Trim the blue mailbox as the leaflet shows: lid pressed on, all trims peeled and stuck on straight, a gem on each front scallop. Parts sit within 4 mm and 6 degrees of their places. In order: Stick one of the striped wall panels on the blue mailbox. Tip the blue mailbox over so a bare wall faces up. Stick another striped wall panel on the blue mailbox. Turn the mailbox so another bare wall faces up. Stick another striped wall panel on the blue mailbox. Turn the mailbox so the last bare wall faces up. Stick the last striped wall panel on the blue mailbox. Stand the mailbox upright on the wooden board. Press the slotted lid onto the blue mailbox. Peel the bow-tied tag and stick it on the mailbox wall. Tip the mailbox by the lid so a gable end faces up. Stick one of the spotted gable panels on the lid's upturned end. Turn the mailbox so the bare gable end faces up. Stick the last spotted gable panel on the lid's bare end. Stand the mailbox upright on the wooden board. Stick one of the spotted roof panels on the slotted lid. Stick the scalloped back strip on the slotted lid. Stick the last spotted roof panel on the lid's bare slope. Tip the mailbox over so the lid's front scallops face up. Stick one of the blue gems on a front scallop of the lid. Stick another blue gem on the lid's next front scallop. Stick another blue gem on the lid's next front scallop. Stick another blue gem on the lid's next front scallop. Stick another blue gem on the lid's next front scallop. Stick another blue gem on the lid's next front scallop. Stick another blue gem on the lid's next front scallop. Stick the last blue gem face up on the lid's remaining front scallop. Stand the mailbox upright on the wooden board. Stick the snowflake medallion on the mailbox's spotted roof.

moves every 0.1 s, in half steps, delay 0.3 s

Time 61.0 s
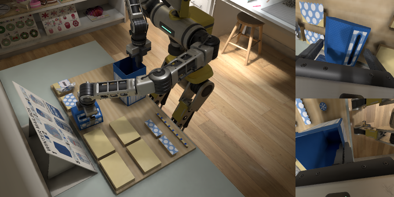C544 R493709520500600500579500561003e477609574 L434738470481592536544540420110e515678457

R492454499500496500500
R480442499500492500500 L500500500500500500492
R455440498500480502500
R433446498500470502504 L500500500500500500492
R407470498500460502500
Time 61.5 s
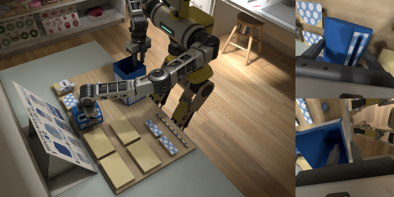C544 R493704520500600500579500562030e476608577 L433740470481592535544540420105e515679457

R389494498498452502500 L498498500
R380520497498450502500 L498494500
R380536497500450502500 L500484500500498500500
R382550497501450504500 L502470500499490496500
R386556497501450504500 L504454501499480490500
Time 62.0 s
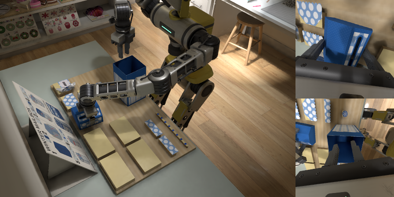C544 R476693520499600500560501580034e464613587 L433740470481592535544540420103e515679457

R388560496499450504500e443570500 L507434505497462480500
R388564496499450504500e447574500 L511420506498442472500
R392570496499450504500 L516410512495424468500
R394574495501450504500 L523406517493414465500e500422514
R398576495501450506500 L530406522491408467500e501418518
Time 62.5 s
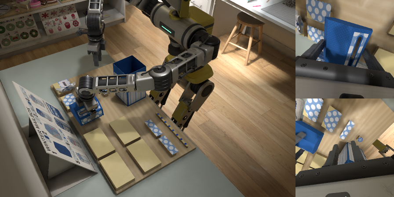C544 R441706519497600499513502599034e447629589 L434730471482593531560535428103e515672456

R402580496499450506500 L534410527489404469500e505420521
R412576495499454504500 L541414532488404473500e507424523
R426570495499458504500 L544420540484404476500e510428529
R448554493499468504500 L551430547483402480500e513426532
R467534495499480504500 L558438552479402483500
